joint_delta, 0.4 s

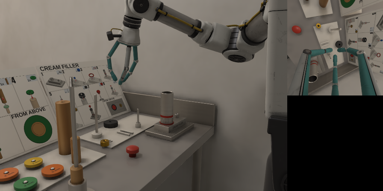R joints 51 52 -43 115 56 -102 86, 611 -328 222, 33 -8 -94, 70 -65 30, 20, tips 0 -17 198, 14 8 198, -14 8 198. Torso joints 459. Base. Camera 1 391 371, 56 -80 -22, -82 -57 0

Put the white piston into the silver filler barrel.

R698343352193644452244508t500497501i505503502m496502501
